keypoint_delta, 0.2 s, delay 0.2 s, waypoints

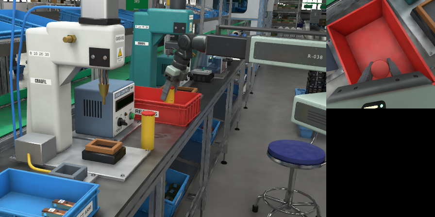R 33 384 1562, -29 94 20, 58 0 81, 45. Camera 460, 1 27 96, 100 -4 0

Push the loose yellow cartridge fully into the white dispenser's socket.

R500500500481499471520500527
